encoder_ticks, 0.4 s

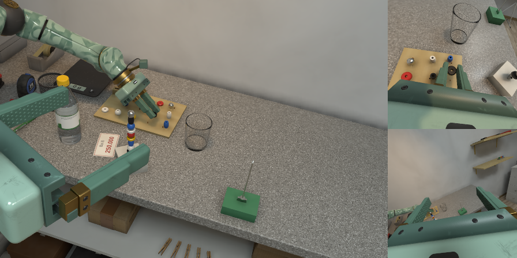R joints 65 66 -1 140 -118 77 16, 373 -215 1447, 80 60 -7, 60 -80 -3, 110. L joints 67 70 -90 78 -49 31 -76, 552 419 957, 61 -46 -64, -60 -80 1, 21. Torso joints 401. Base. Camera 375 -514 1699, 25 73 -64, 97 -23 11
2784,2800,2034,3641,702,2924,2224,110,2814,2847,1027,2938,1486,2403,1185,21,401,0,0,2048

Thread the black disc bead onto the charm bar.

2777,2801,2038,3643,703,2920,2225,110,3064,2793,799,3046,1222,2277,1673,15,402,0,0,2048
